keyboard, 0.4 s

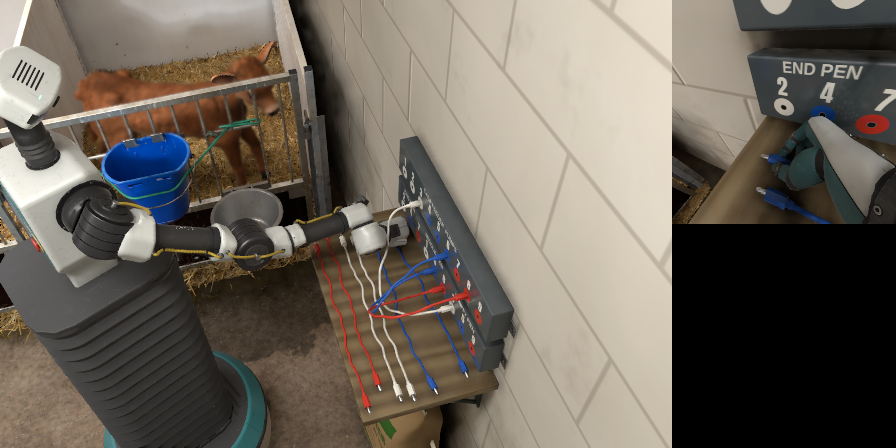R 73 1336 1190, -20 78 59, 95 0 32, 1, tips 17 35 124, 16 58 125, 7 44 66, -9 40 58, -21 40 53. Base. Camera 1350, -4 74 67, 100 5 0

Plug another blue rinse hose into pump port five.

> a23 r33 s7 e5 j1 x1 thumb -1 -16 9 index -3 14 10 middle 0 1 -3 ring 0 1 -2 little 0 1 -1
